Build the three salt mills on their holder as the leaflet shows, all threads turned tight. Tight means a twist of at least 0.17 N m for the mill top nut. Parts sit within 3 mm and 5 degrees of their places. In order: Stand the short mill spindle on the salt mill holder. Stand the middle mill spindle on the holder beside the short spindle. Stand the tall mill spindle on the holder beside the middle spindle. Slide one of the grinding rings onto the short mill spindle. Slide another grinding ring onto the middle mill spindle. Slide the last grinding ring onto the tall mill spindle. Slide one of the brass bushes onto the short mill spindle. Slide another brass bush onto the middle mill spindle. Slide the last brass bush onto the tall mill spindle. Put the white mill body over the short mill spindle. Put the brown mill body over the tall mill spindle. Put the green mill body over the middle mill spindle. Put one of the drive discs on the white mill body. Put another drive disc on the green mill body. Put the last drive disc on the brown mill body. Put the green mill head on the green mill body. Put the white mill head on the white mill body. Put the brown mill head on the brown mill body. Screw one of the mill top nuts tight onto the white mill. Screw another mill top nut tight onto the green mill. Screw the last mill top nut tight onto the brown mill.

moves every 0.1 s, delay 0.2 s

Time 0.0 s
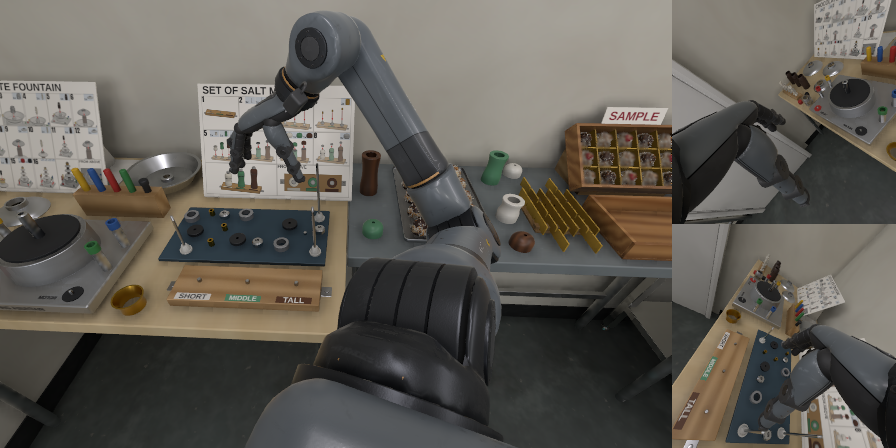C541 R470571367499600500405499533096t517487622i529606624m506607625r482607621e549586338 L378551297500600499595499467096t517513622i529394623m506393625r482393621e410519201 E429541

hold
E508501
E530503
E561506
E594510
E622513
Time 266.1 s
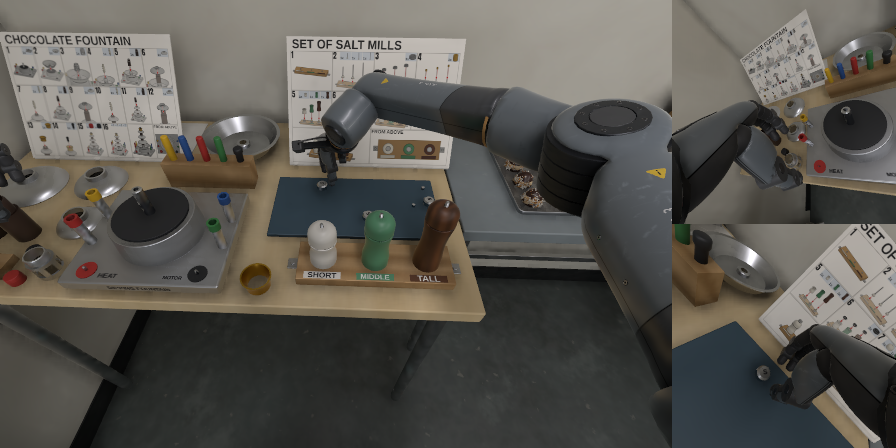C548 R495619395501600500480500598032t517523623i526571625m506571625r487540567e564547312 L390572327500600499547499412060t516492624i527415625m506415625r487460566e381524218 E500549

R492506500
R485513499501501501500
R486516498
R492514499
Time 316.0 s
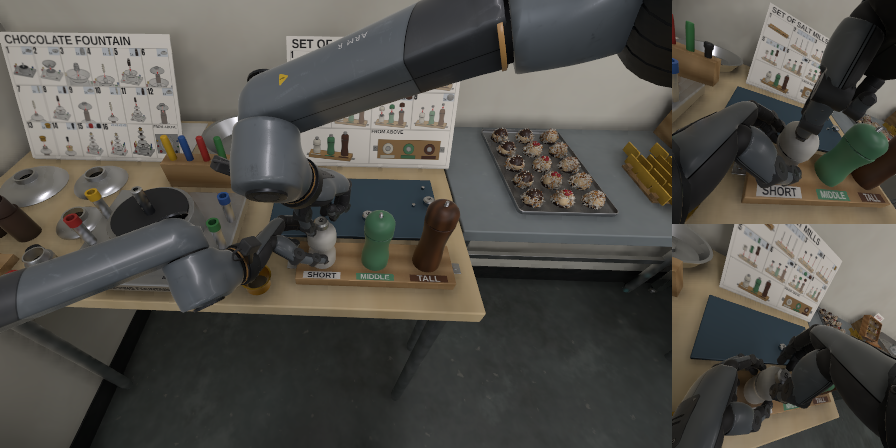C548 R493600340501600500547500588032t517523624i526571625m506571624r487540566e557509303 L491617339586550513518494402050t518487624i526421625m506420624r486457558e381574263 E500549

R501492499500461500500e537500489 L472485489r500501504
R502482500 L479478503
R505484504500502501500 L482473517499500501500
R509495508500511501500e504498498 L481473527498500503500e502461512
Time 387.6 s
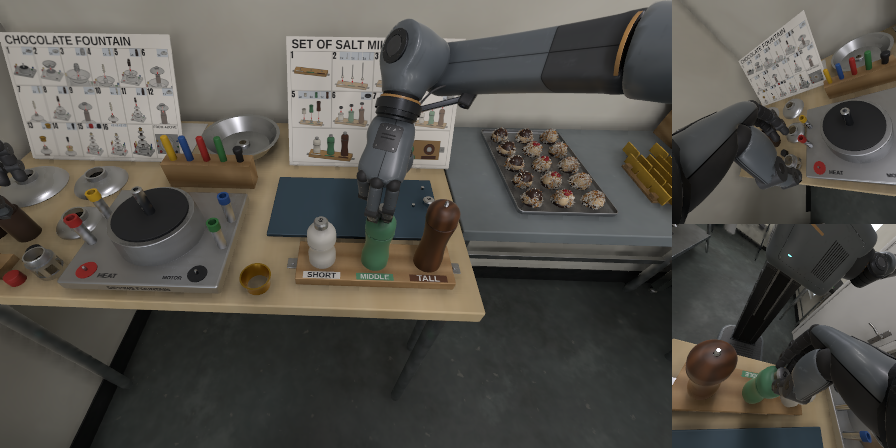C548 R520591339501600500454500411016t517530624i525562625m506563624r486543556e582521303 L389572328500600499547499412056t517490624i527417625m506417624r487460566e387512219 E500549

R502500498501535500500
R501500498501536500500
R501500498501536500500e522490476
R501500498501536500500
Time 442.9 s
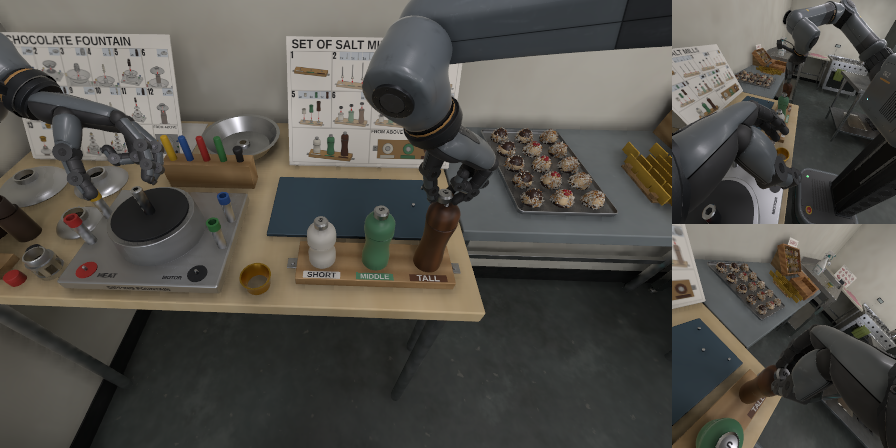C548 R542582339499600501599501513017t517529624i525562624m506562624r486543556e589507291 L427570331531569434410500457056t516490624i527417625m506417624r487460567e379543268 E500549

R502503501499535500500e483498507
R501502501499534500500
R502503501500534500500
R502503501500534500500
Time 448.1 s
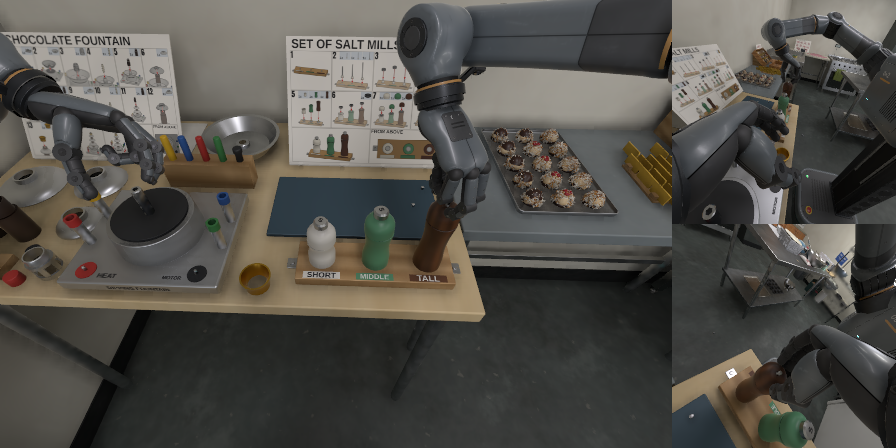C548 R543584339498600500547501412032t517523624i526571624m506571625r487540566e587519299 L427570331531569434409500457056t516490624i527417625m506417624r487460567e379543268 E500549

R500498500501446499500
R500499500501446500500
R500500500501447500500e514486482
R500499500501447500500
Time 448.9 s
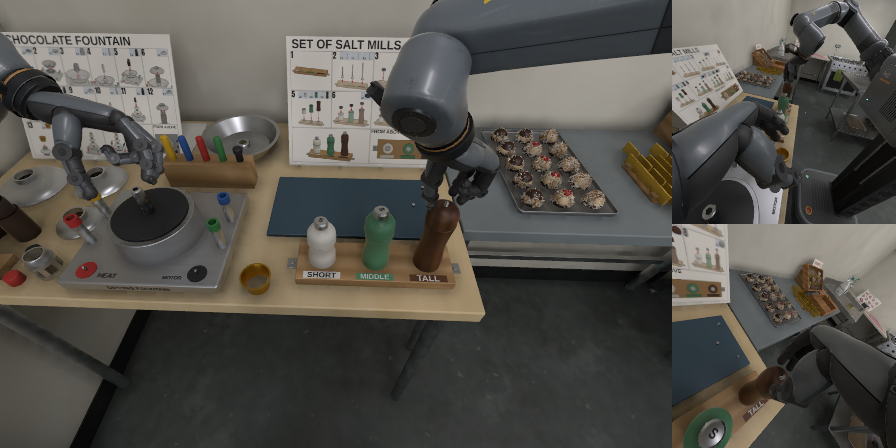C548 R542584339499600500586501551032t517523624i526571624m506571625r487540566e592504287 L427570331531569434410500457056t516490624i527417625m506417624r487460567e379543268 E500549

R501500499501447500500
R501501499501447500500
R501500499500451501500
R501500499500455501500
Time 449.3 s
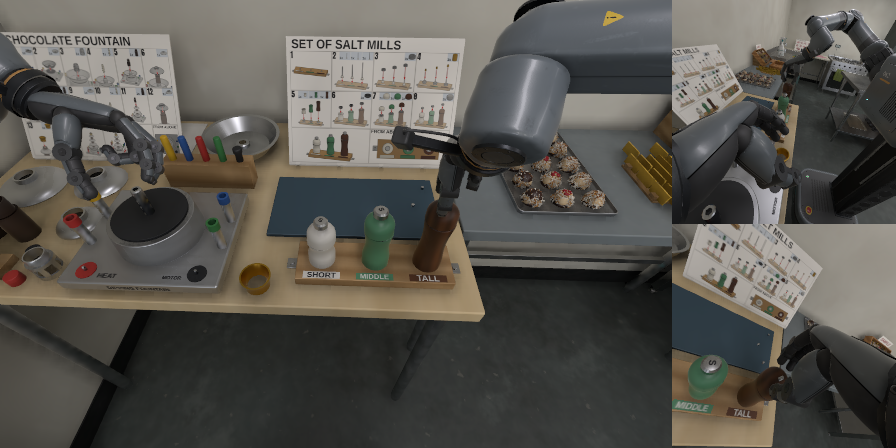C548 R542584338500600500523500597032t517523624i526571624m506571625r487540566e609510272 L427570331531569434410500457056t516490624i527417625m506417624r487460567e379543268 E500549

R502500500500465501500
R502500501500483501500
L499500500
hold
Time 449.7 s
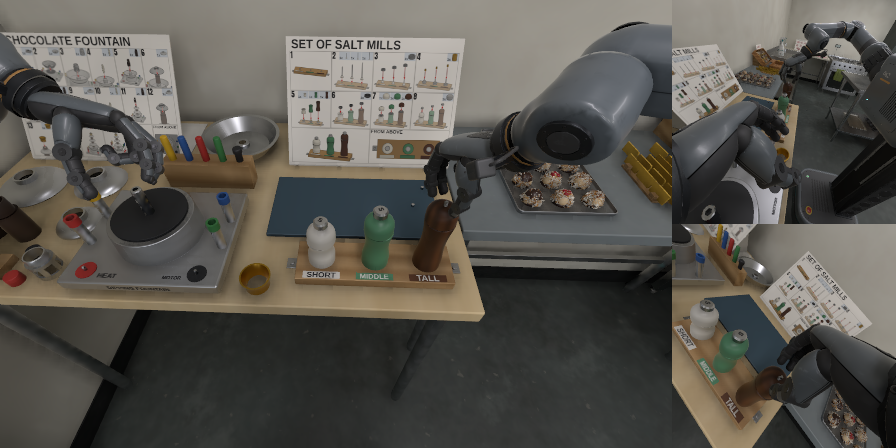C548 R542584338500600501464500593032t517523624i526571624m506571625r487540566e618518260 L427570331531569434410500457056t516490624i527417625m506417624r487460567e379543268 E500549

hold
E493504
E471515
L501500500 E439531
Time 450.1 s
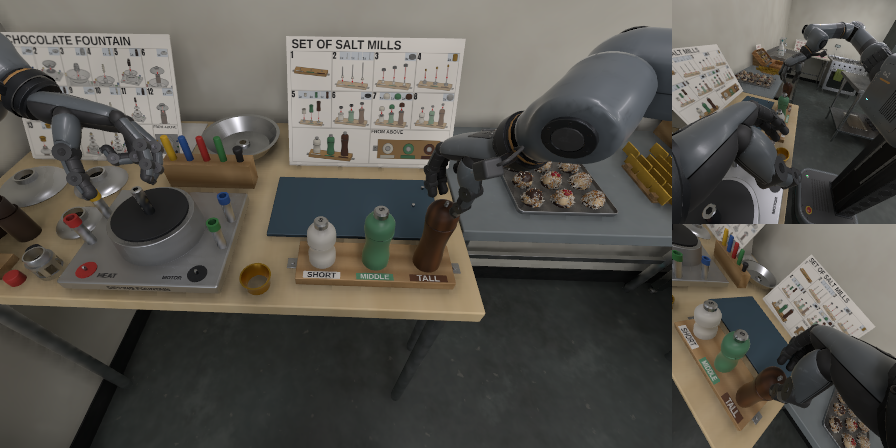C548 R542584338500600500464500593032t517523624i526571624m506571625r487540566e619519259 L427570331531569434410500457056t516490624i527417625m506417624r487460567e379543268 E500549

E408546
E388556
E385557
E401549
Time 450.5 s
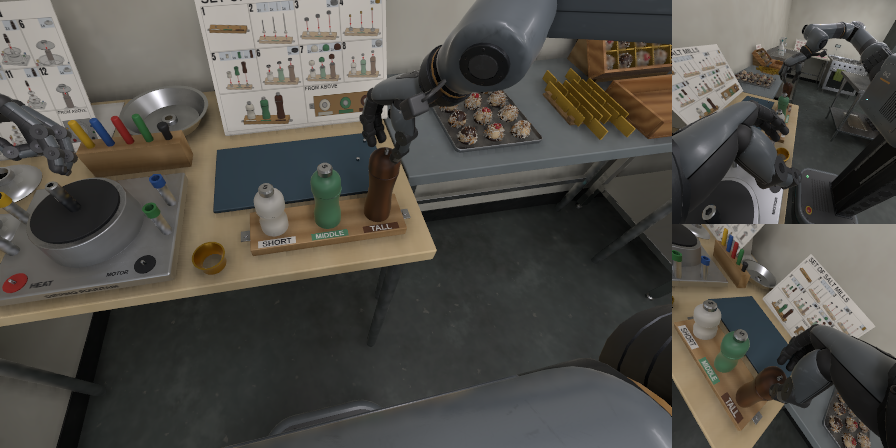C556 R512581347499600500440500580032t517523624i526571624m506571625r487540566e607516292 L403567310548569445424500435056t516490624i527417625m506417624r487460567e373540236 E484557

E433533
hold
hold
hold
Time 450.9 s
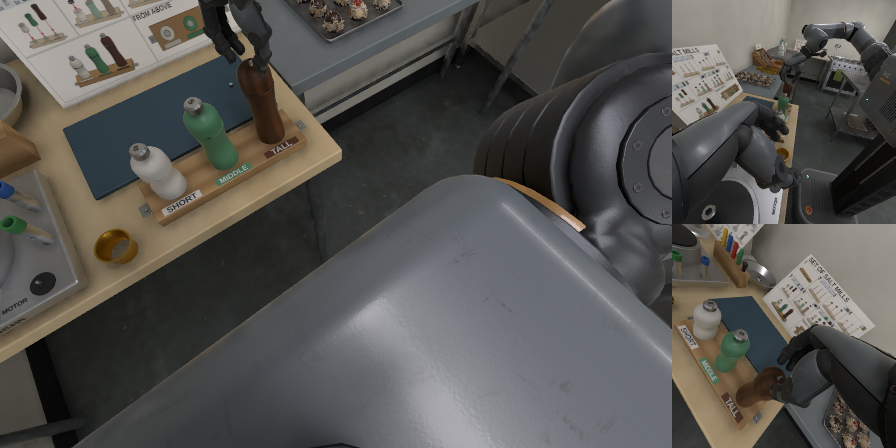C568 R466578346499600500414500551032t517523624i526571624m506571625r487540566e575513332 L380564269565569468455500410056t516490624i527417625m506417624r487460567e381537190 E462568

hold
hold
hold
R502489501
R506480502500502500500
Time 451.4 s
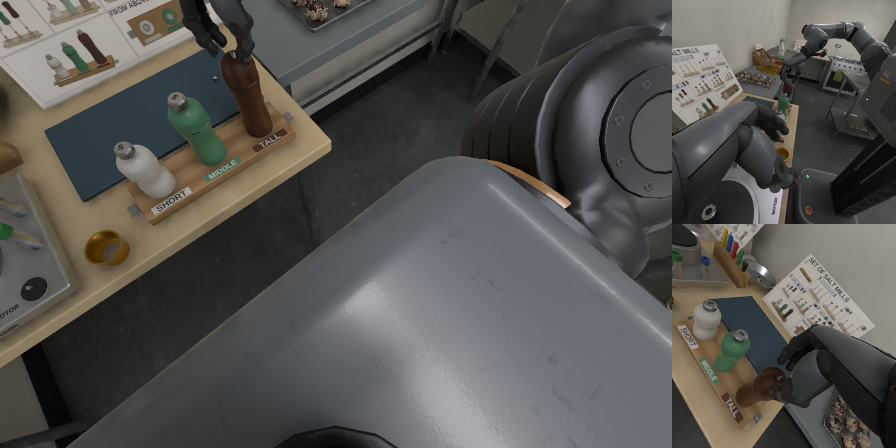C568 R463578345499600500412500548032t517523624i526571624m506571625r487540566e572513334 L380564266566569470458500409056t516490624i527417625m506417624r487460567e383537187 E460569

R520482507500507500500
R535489513500511500500
R544493517500514500500
R548496518500516500500
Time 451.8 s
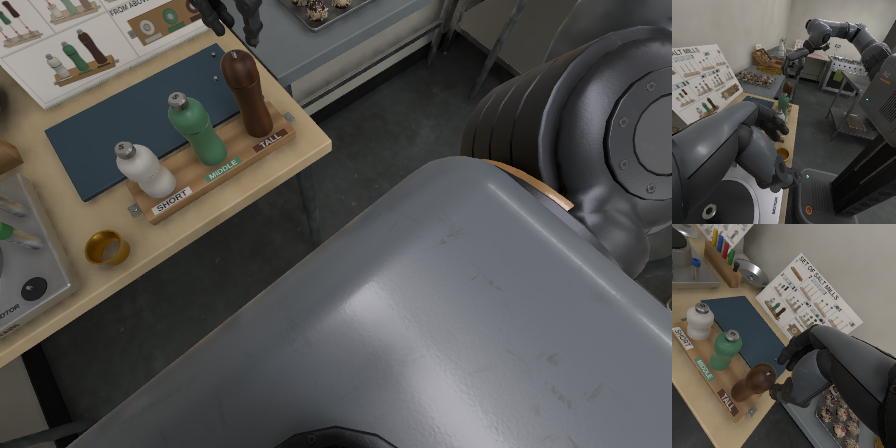C568 R469572348499600500416499554032t517523624i526571624m506571625r487540566e577514331 L380564266566569470458500409056t516490624i527417625m506417624r487460567e383537187 E460569

R548497518499516499500e533524471
R548496518499516499500
R547496518500516499500 L499500499
R548497519500516499500
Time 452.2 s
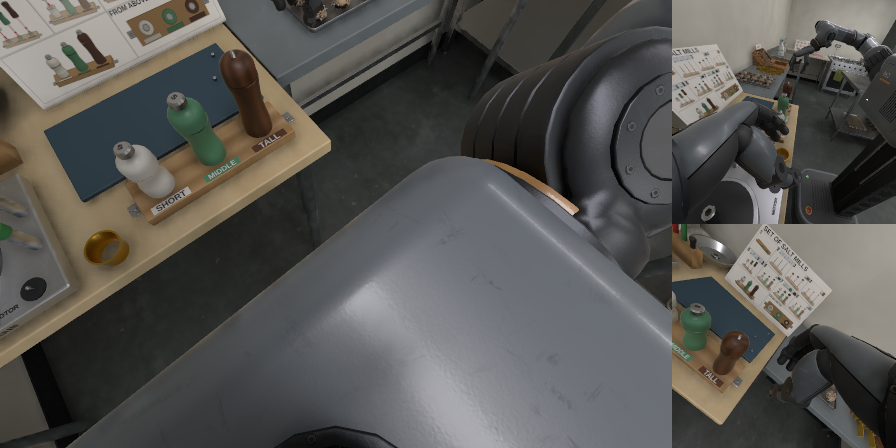C568 R489569356499600500431499572032t517523624i526571624m506571625r487540566e592522319 L380564266566569470458500409056t516490624i527417625m506417624r487460567e383537187 E460569

R548496519500516499500e517520471
R548496519500516499500e513518473
R548496518500515499500e511515473
R548497518500516499500e508514477
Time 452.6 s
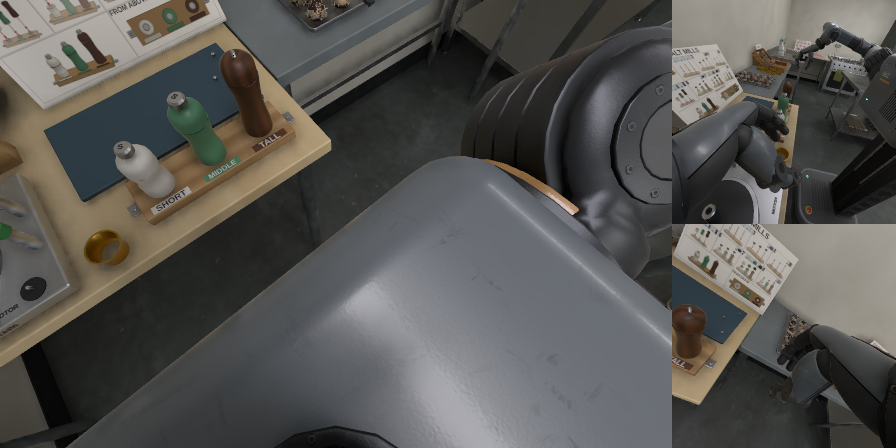C568 R510567364498600500450499587032t517523624i526571624m506571625r487540566e602532306 L379563266566569470458500409056t516490624i527417625m506417624r487460567e383537187 E460569

R548496518500516499500e506510480 L500500501
R547496518499515500500e504505482
R539497515499513500500e503496484 Le500500500
R529498511500510499500e502490488
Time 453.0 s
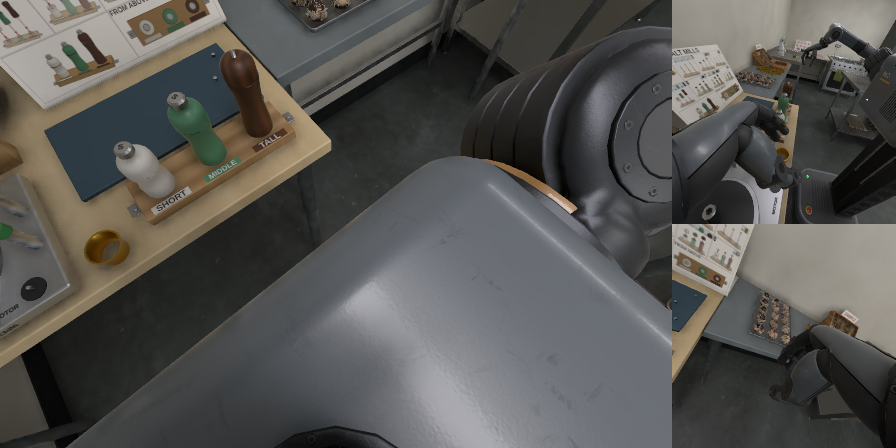C568 R531566372499600500472500596032t517523624i526571624m506571625r487540566e606539295 L379564266566569470458500409056t516490624i527417625m506417624r487460567e383537187 E460569

R515498506
L500500499
hold
hold
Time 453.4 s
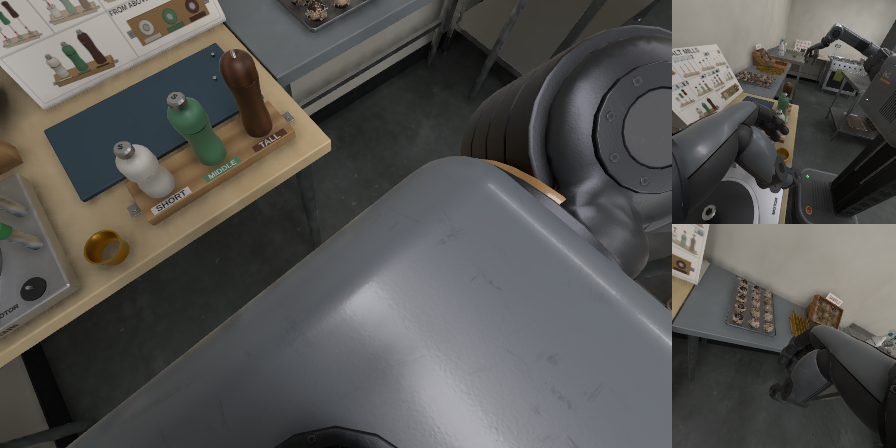C568 R541565376499600500483500599032t517523624i526571624m506571625r487540566e607537289 L379564266566569470458500409056t516490624i527417625m506417624r487460567e383537187 E460569

R500500500500501500500 L500500500 E502499
R501500500 E518491
E547477
E581460
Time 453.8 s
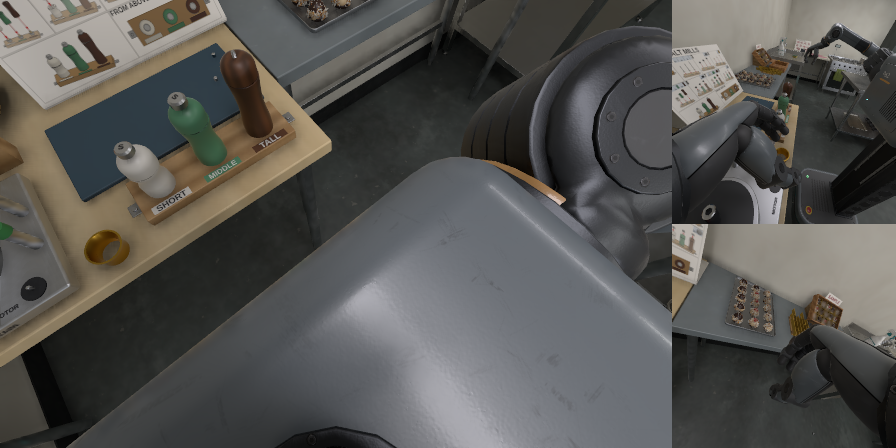C568 R542565376499600500484500599032t517523624i526571624m506571625r487540566e607536289 L380564267566569469457500410056t516490624i527417625m506417624r487460567e382537188 E460569

E607447
E616442
E607446
E581459
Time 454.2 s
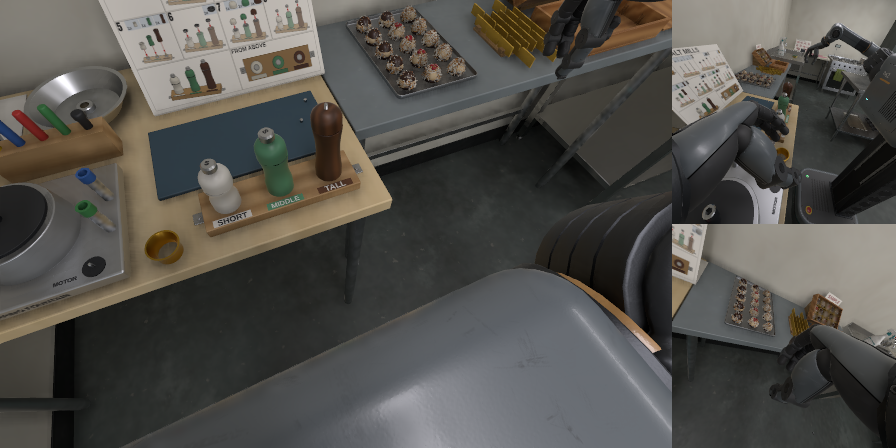C558 R587568350499600500519500598032t517523624i526571624m506571625r487540566e619539247 L397566302552569449429500429056t516490624i527417625m506417624r487460567e373539227 E480559

hold
hold
hold
hold
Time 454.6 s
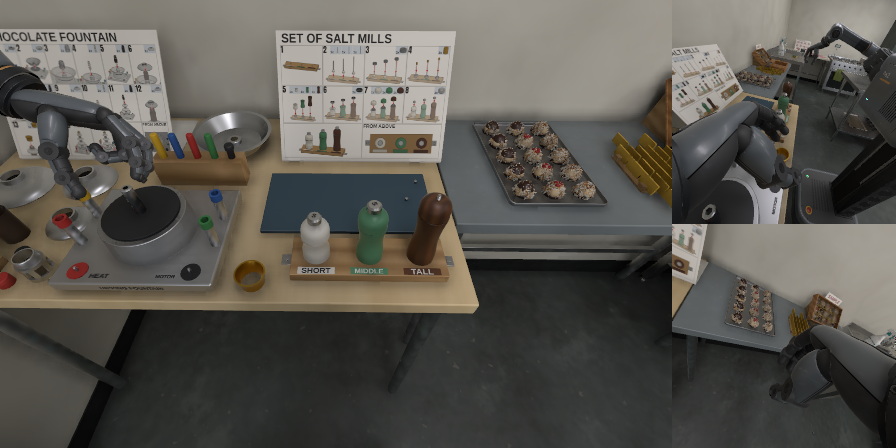C549 R621571313499600500550500587032t517523624i526571624m506571625r487540566e617542204 L426570330532569435410500456056t516490624i527417625m506417624r487460567e378542267 E499549

hold
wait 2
B499500499
B494500492
B487500481
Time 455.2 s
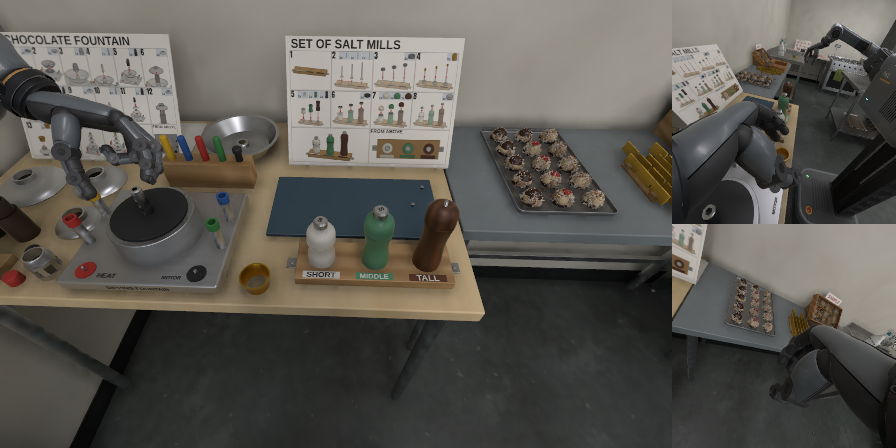C548 R622571311499600500551500586032t517523624i526571624m506571625r487540566e616542203 L427570331531569434410500457056t516490624i527417625m506417624r487460567e379543268 E500549

Re499495499 L501499498 B480501468
R502499496 L502498497 B473501458
Re498493497 B466502450
R501500497 L501499499 B461502443
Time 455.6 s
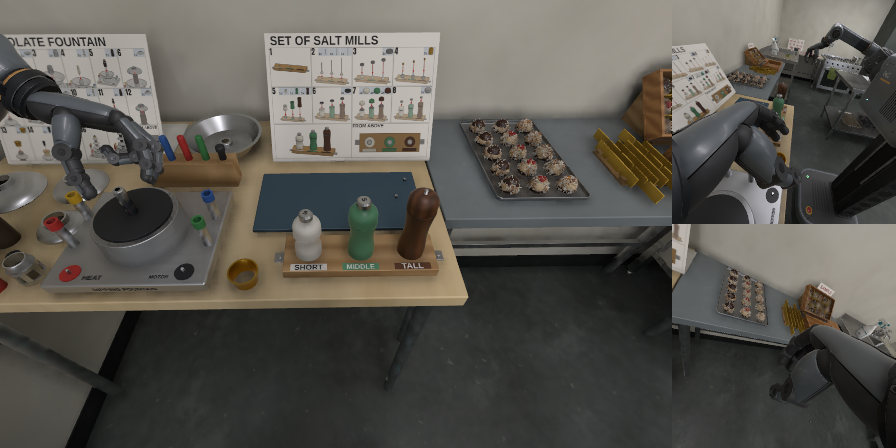C549 R622571311499600500551500586032t517523624i526571624m506571625r487540566e617542206 L427570331531568434410500457056t516490624i527417625m506417624r487460567e378543267 E500549

B457503435
B453503430
Re499497499 L501499499500501500500 B450503426
R500499498 B449504424
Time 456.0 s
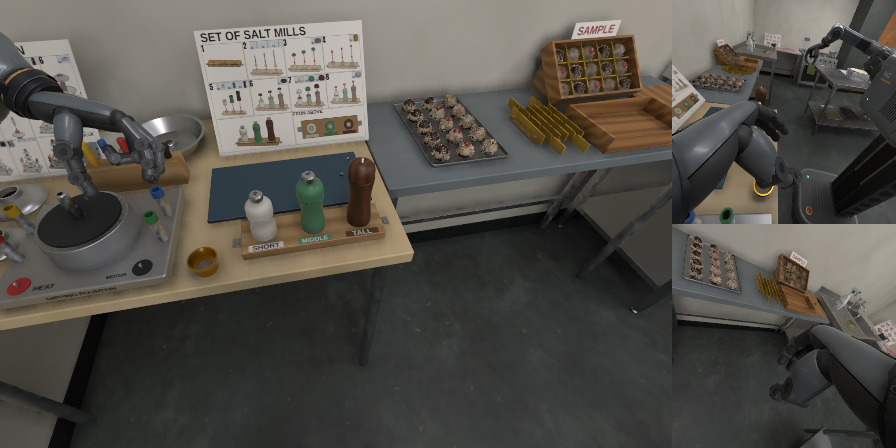C548 R622572311499600500551500586032t517523624i526571624m506571625r487540566e616540208 L427570331531569434410500457056t516490624i527417625m506417624r487460567e378543267 E500549

B450504422
B451504425
B453503430
B456503435
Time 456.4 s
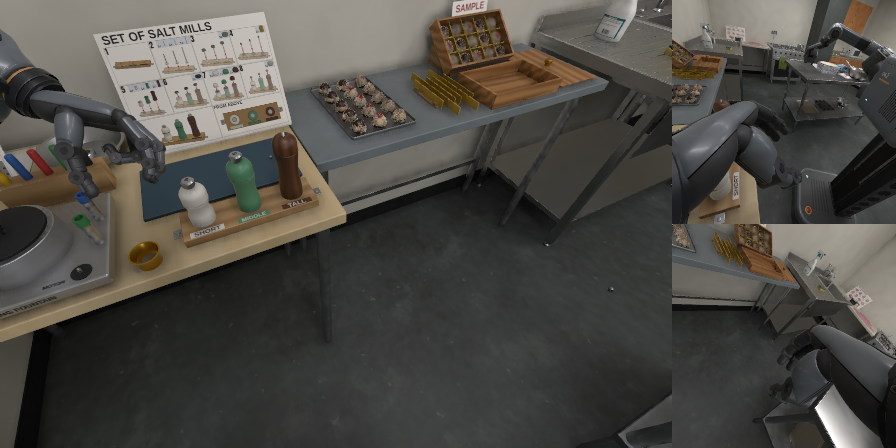C548 R622571311499600501551500586032t517523624i526571624m506571625r487540566e615539208 L428569331531569434409500458056t516490624i527417625m506417624r487460567e377543268 E500549

L498501500 B460503440
R499500501 B465502448
R499500502 B472502458
Re502505502 B479501469
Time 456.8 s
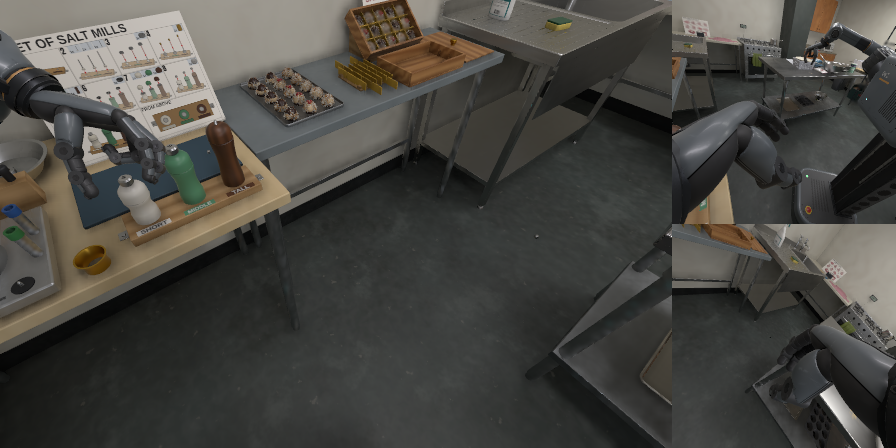C548 R622571311499600501551500586032t517523624i526571624m506571625r487540566e615539207 L428570331531569434409500458056t516490624i527417625m506417624r487460567e378543269 E500549

L498501502 B486501479
L498501502500499500500 B493501490
R498501503e502507502 L498501501 B500501496
Re502507502 B505501497
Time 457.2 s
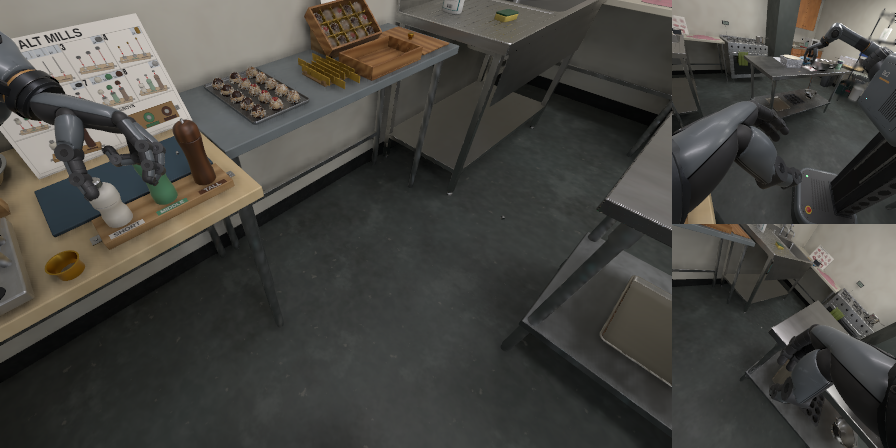C548 R622572311499600501551500586032t517523624i526571624m506571625r487540566e616541203 L427570331531569434409500458056t516490624i527417625m506417624r487460567e379543269 E500549

B508501494
B512500491
B516500488
R501500500 B520500487
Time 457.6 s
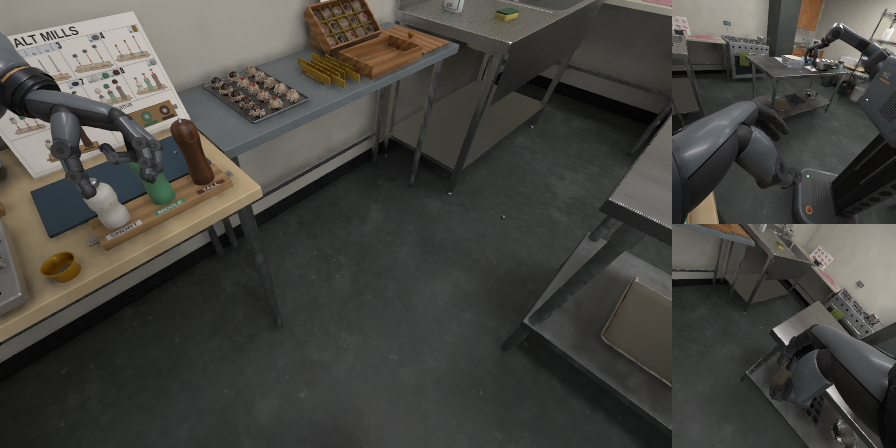C548 R622571311499600501551500586032t517523624i526571624m506571625r487540566e616542202 L427569331531569434410500457056t516490624i527417625m506417624r487460567e379543267 E500549

B524500486
B528500484
B531500482
B535499480
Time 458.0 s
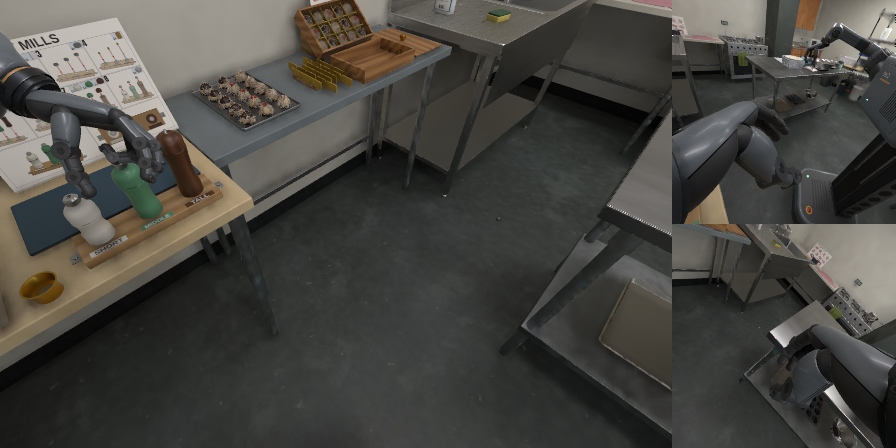C548 R622571311499600501551500586032t517523624i526571624m506571625r487540566e616542202 L427569331531569435410500457056t516490624i527417625m506417624r487460567e379543266 E500549

Re499495498 B538499478
B541499477
L501501501 B545499477
B548498476
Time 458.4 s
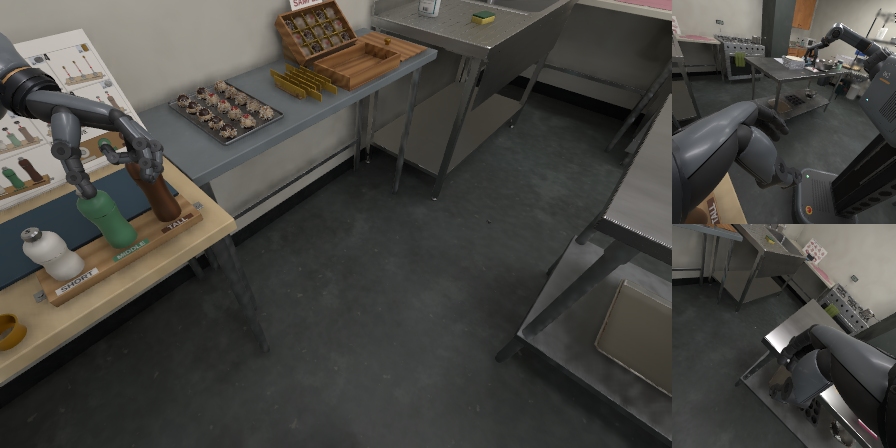C548 R622571311499600501551500586032t517523624i526571624m506571625r487540566e616542201 L427570331531569434410500457056t516490624i527417625m506417624r487460567e379543265 E500549

B551498475
B554498476
B557498476
B559498474
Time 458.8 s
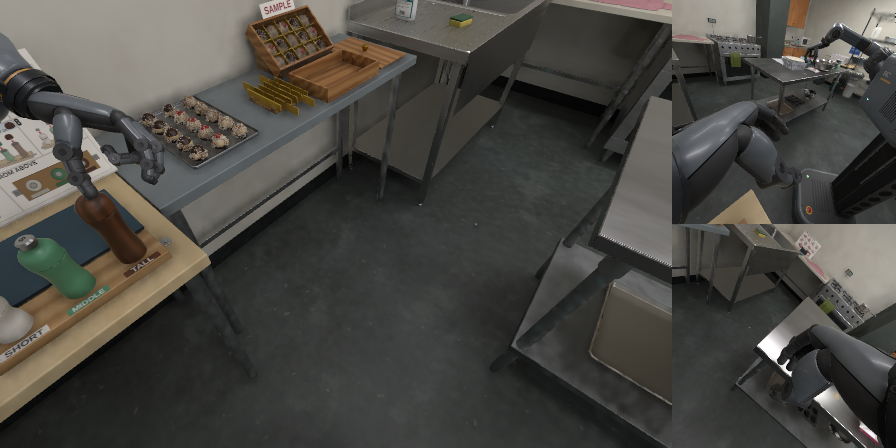C548 R622571311499600500551500586032t517523624i526571624m506571625r487540566e616541201 L427570331531569434410500457056t516490624i527417625m506417624r487460567e379543264 E500549

B561497474
B564497474
B566497475
B567498476
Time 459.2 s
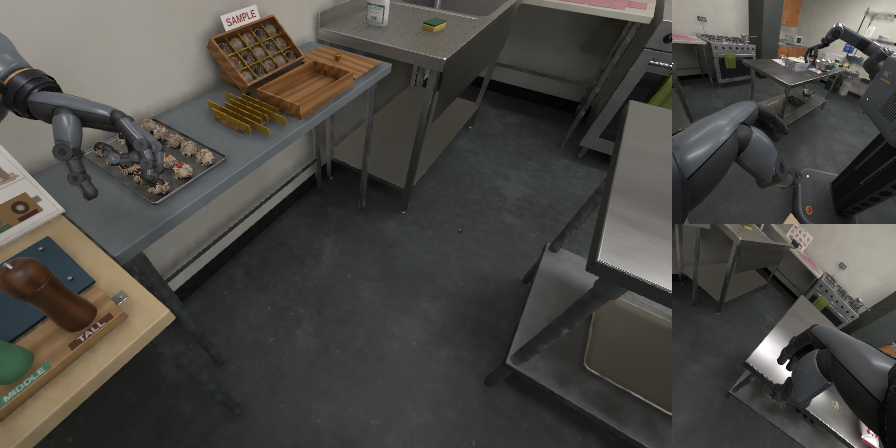C548 R622571311499600500551500586032t517523624i526571624m506571625r487540566e617541201 L427570331531569434410500457056t516490624i527417625m506417624r487460567e379543263 E500549

B569498474
B571497472
R501500500 B572497471
B573497473
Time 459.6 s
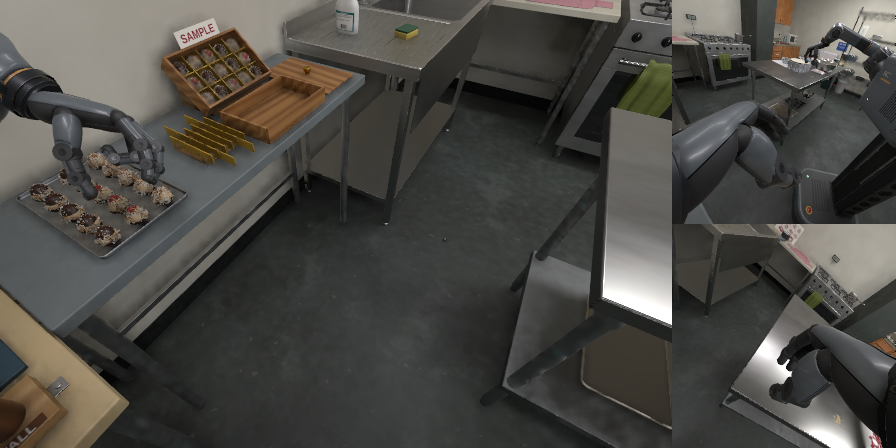C548 R622571311499600501551500586032t517523624i526571624m506571625r487540566e617541200 L427570331531569434410500457056t516490624i527417625m506417624r487460567e379543263 E500549

B574498474
B575498472
B576497470
B576497469
